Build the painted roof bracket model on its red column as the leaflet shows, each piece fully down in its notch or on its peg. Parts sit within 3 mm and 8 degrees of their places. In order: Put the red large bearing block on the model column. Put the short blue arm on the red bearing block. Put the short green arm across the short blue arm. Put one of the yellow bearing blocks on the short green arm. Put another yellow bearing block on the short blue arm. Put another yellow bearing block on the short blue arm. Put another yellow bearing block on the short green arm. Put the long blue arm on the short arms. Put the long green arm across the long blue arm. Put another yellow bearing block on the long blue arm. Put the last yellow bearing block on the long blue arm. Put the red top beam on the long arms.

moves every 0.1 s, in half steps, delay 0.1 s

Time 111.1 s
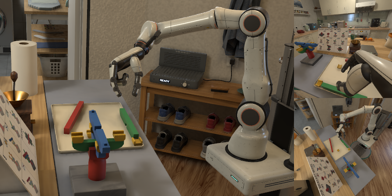C521 R492643633514580442403499474022t521536676i522597678m509562605r486557594l470555584e605569642

R509578535
R504564517
R504546505
R503522500
R503506500
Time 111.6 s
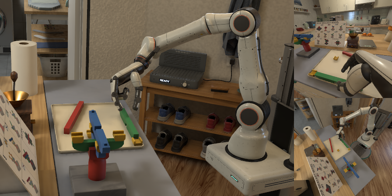C521 R493660639515580442404499473022t521536676i522597678m509562605r486557594l470555584e598570647

hold
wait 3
R502500499
R500500497
hold
hold
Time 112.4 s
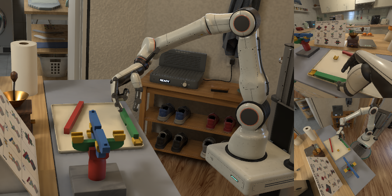C521 R493660639515581443404499473022t521536676i522597678m509562605r486557594l470555584e598570647

hold
R502514499
R500530500
R500536500
R503532500
R503526500
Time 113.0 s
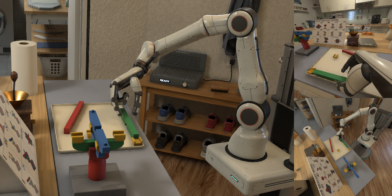C521 R493665639516580443404500473022t521536676i522597678m509562605r486557594l470555584e596571648

R502518499
R502508499
hold
hold
Rt501504501i500494500
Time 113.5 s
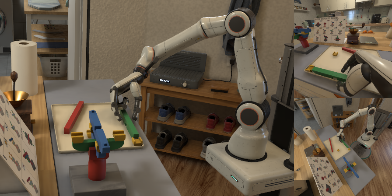C521 R493670639515581443404499473022t521536676i522597678m509562605r486557594l470555584e594571649

R500500500t500510501i500489500
Rt500511500i500487500
Rt500512500i501487500
Rt500505500i501494500
Rt501503499i501495498
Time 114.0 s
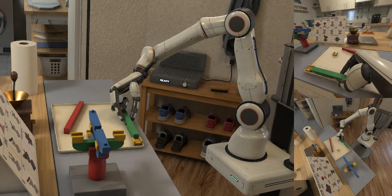C521 R493670639515581443404499473005t521547678i522584679m509562605r486557594l470555584e594572649

Rt501511496i502488495m500500497r500500497l500500497
Rt502519493i503480492m500499495r500500496l501500496
Rt502522492i503479492r500500496l501501496
Rt502523492i504478492m500500495r500500496l501501496
Rt502522493m500500495r500500496l501501496
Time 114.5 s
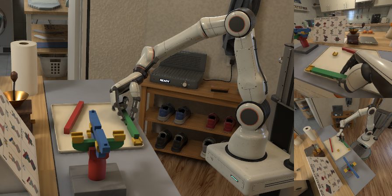C521 R493670639515581443404499473003t521548676i522583678m509561601r486557590l470556580e594572649

Rr500501496
Rm500500496r500501496l500501497
R503488500m500500496r500501496l500501497
R503472500
R500448500m500500496r500501496l500501497
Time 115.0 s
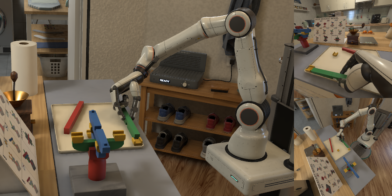C521 R493667639515581443404499474003t521548676i523583678m509562593r486558583l470558575e596571648

R500426500
R500408500t503522493m500501497r499502498l500501498
R500398500
R499394490m500502498r499502499
R499396477499502498500
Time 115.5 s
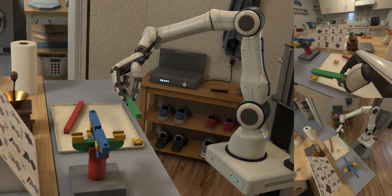C521 R493646639515581443403499474004t521548676i523583678m509563590r486560580l469559572e602569645

R498408454499510498500
R497424432499520498500
R498440415499530498500
R498452412499536498500
R499462416499536498500
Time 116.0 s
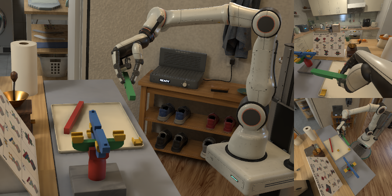C521 R492624620504580441400501494004t521548676i523583678m510564589r486560580l469559572e620568636

R500468418500536500500
R499474422500536500500
R500478429498534501500
R499482438498530501500
R500484439500528500500
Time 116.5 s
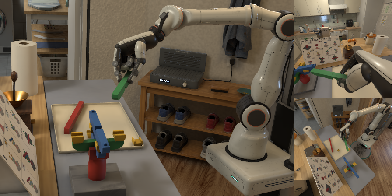C521 R491618602488580441403502523004t521548676i523583678m510564589r486560580l469559572e633569637

R499486440499528498500
R499486440497526500500
R499486440497526500500
R499486440500528500500
R498488436500530500500t504522493r500501499
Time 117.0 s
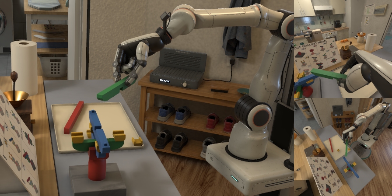C521 R489614584472579446413503550004t521548676i523583678m510564589r486560580l469559572e634569643

R497488429497532500500
R497490423497534500500
R496490419499536498500
R496490416499538498500
R496492416497536500500
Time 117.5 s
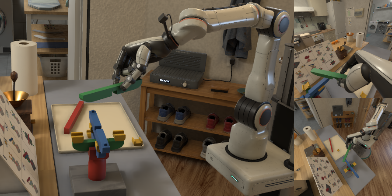C521 R488610564456579457435505576004t521548676i523583678m510564589r486561579l469559572e618568637

R495494415497536500500
R495494415497536500500
R494498413497536500500
R493502419497532500500
R493506419497530500500
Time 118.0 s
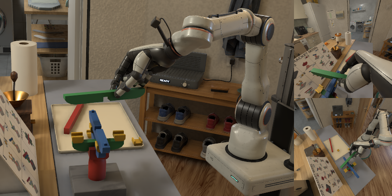C521 R486608541443577473464506593004t521548676i523583678m510564589r486561579l469559572e599573612

R494520426497524500500
R494538431497518500500
R495544457499510498500
R498540486
R500524503498500501500
